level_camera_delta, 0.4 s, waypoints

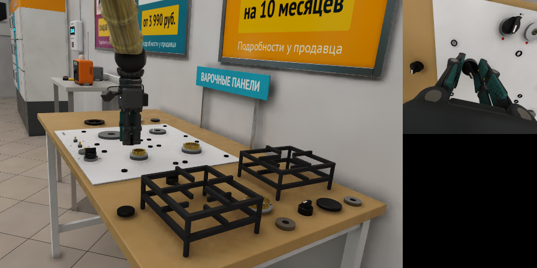R -195 252 909, 0 100 0, -43 0 90, 30. Base. Camera 344, 2 24 97, 100 -7 0

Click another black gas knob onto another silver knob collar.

R402500546500551501491
